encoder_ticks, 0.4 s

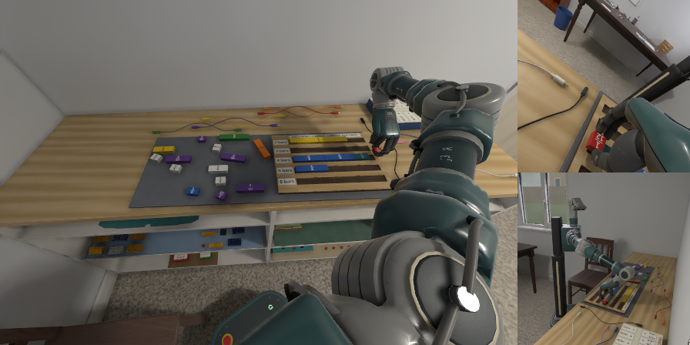R joints 100 74 -128 42 -72 114 -8, 297 -651 60, -6 2 -100, -87 49 6, 21, tips 15 29 124, 23 65 125, 6 65 125, -10 43 56, -22 42 51. Torso joints 606. Base. Head -32 52. Camera 116 -46 540, 52 -32 -79, -53 -85 0
3191,2894,590,2523,1224,3342,1959,21,15,29,124,23,65,125,6,65,125,-10,43,56,-22,42,51,606,0,0,2048,1684,2641

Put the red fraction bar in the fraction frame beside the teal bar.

3195,2897,591,2536,1220,3340,1967,6,16,49,118,23,55,122,5,54,121,-10,43,55,-22,42,51,606,0,0,2048,1685,2641
